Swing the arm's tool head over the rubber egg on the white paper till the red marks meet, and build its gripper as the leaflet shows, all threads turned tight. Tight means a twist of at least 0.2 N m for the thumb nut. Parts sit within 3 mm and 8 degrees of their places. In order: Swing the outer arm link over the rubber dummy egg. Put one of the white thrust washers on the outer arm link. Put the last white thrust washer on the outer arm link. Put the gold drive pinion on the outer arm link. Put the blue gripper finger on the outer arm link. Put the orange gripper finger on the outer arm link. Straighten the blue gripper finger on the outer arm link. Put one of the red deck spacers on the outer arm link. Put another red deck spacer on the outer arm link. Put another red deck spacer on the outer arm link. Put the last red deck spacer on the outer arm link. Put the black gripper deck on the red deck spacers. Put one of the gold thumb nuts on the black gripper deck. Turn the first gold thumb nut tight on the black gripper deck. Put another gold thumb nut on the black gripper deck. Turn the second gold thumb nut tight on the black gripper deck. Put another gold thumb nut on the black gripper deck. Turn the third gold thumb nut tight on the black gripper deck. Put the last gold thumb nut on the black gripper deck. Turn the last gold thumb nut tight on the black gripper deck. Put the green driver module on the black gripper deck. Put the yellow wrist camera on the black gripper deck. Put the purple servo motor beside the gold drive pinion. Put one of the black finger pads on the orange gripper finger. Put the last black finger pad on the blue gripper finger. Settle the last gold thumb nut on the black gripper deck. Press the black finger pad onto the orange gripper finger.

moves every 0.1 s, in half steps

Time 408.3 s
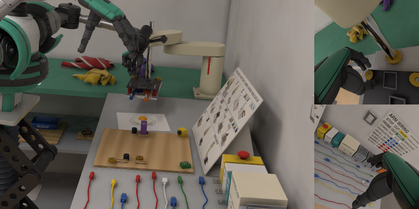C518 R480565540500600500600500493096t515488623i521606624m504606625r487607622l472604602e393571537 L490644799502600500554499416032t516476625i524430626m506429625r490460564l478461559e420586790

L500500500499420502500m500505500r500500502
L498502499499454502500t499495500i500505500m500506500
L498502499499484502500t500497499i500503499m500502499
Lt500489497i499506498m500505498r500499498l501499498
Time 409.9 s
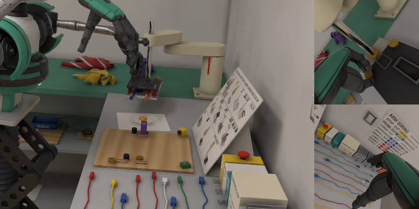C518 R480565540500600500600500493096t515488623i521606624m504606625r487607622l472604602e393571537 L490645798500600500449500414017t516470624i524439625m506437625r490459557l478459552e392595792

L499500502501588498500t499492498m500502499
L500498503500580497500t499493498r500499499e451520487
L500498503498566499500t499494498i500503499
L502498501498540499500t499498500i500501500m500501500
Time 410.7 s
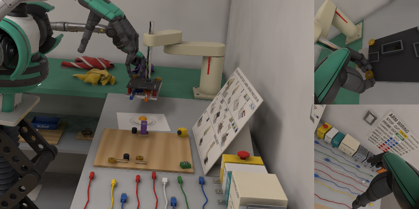C518 R480565540500600500600500493096t515488623i521606624m504606625r487607622l472604602e393571537 L490644798501600500408501461022t517472625i524436625m506435625r490459556l478458551e382598789

L500500500498436499500t499505499i500494500m500494500r500500502l500501501e522498505
L501500498498414499500t498505499m500496500r500502503
L501498498499400502500t499504500i500496500r500501506l500502505
L501500498499394502500r500500504l501501504e590472514
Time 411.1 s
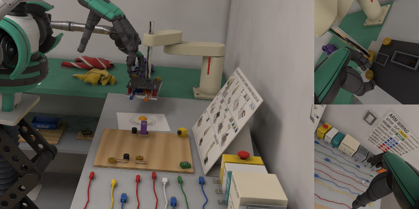C518 R480565540500600500600500493096t515488623i521606624m504606625r487607622l472604602e393571537 L490644798501600499444500417032t515477624i524431625m507430625r490460559l478460553e390595791

L503500500500392500500r500500503
L502500501500392500500i500499500r500500502l501501503
L500500500500392503500t500499500r500500502
L500500500499394504500r500500502
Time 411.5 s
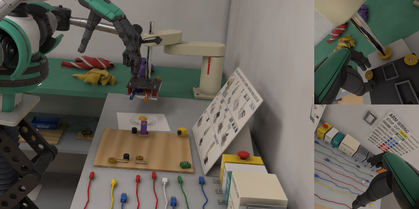C518 R480565540500600500600500493096t515488623i521606624m504606625r487607622l472604602e393571537 L490644799502600500519500402033t515478624i524430625m507430625r490460563l479461557e410589792

L500500500499396502500r500500502l500500502
L498500499499404502500r500500502
L500498497499420502500e560482483
L501498498499454502500
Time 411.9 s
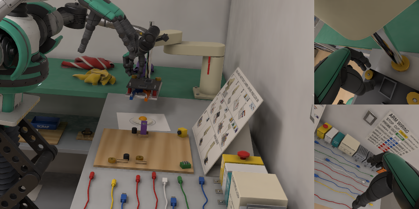C518 R480565540500600500600500493096t515488623i521606624m504606625r487607622l472604602e393572537 L490644798502600500577499436032t515477624i524429625m507430625r490460566l479461559e426584788

L500498500499484502500
hold
L500498500500500500500
hold
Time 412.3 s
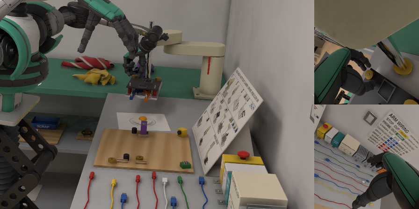C518 R480565540500600500600500493096t515488623i521606624m504606625r487607622l472604602e393572537 L490644798501600500581499442032t515477624i524429625m507430625r490460566l479461559e427584788

L500500500
L500502500
L499504502t500498500i500502500m500502500
Lt500492500i500507500m500507500
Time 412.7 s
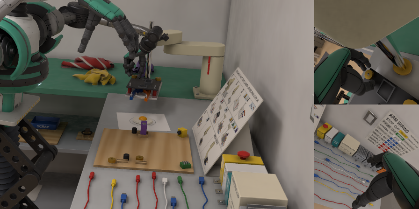C518 R480565540500600500600500493096t515488623i521606624m504606625r487607622l472604602e393571537 L490644798501600500581499442030t516476624i524430625m507431625r490460566l479461559e427584788

Lt500489500i500511500m500511500
Lt499492500m500507500
Lt500495498i499501499m500500499
L500500500t501484494i499503498m499505497r500500498l500499498
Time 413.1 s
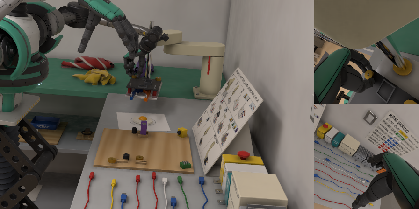C518 R480565540500600500600500493096t515488623i521606624m504606625r487607622l472604602e393571537 L490644798501600500581499442019t515471624i524437625m507436625r490460566l479461559e427584788

L500500500500502500500t502480492i499505497m499507496r500500497l501500497
L500500500500512500500t502482494i499506498l501499497
L497498500500524500500t502481493i499508497m500509496r500500497l501499497
L497498500500534500500t502479492i498509497m500510495r500500497
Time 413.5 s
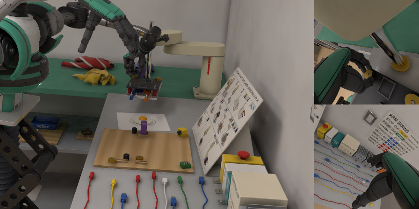C518 R480565540500600500600500493096t515488623i521606624m504606625r487607622l472604602e393571537 L490645798501600500574499432016t517468623i524437624m506437624r490460562l479460555e426584788

L499498502500538500500t501485495i499506498m500507497l500500498
L499498502500540500500t500482494i499507498m500508497r500500497l500500498
L499498502501542498500t499479492i499509497m500509496l500500498
L499498502501542498500t499476490i498510496m500510495r500499497l500499498
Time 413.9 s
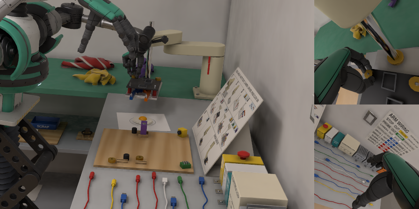C518 R480565540500600500600500493096t515488623i521606624m504606625r487607622l472604602e393571537 L490645798501600500551499414015t518468623i524438624m506438624r490460559l479460553e420586790

L500498503500542500500l500499498
L502498501500542500500t498473489i498512496m500513495
L500498500500542500500r499499499l500499499
L500498500501542498500
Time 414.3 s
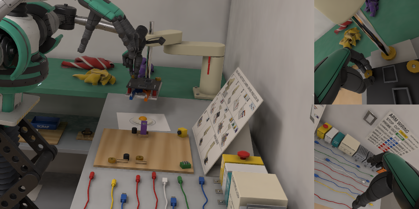C518 R480565540500600500600500493096t515488623i521606624m504606625r487607622l472604602e393571537 L490645798501600500523499403015t518468623i523438624m505438624r490459557l478459551e413588792

L502498501501542498500
L502498501500542500500t497474489r500499499
L500498500500542500500
L499498502500542500500e456522499
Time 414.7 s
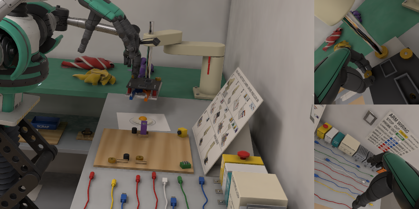C518 R480565540500600500600500493096t515488623i521606624m504606625r487607622l472604602e393571537 L490645798501600500492500400014t519467623i523439624m506438624r490458556l478458551e405590793

L497498500500542500500t495474489r500499499
L500498500501542498500
L500498500501542498500
L497498500500542500500t493474489i499510497
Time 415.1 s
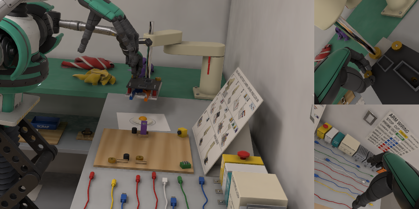C518 R480565540500600500600500493096t515488623i521606624m504606625r487607622l472604602e393571537 L490645798501600500463501407013t520467623i523439624m505438624r490457556l478458551e397594792

L499498502500542500500
L499498502500542500500t491475489
L499498502500542500500e464518493
L499498502500538500500
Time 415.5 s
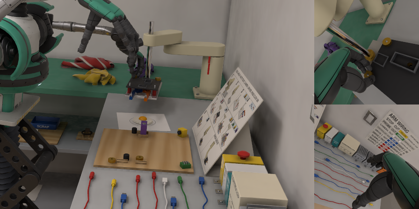C518 R480565540500600500600500493096t515488623i521606624m504606625r487607622l472604602e393571537 L490645798501600501437501422012t520466623i523440624m505438624r490457556l478458551e389596791

L499498502498530499500t489475489m501513494
L499498502498518499500
hold
Lt488476489i499507498m500514493
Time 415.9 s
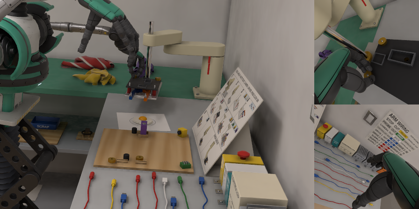C518 R480565540500600500600500493096t515488623i521606624m504606625r487607622l472604602e393571537 L490645798501600501429501430012t520466623i523442624m506437625r490457556l478458551e386597790

hold
Lt495482493i499504498m500511495
Lt497494498i500500499m500505498
Lt507504501i501495502m499501500
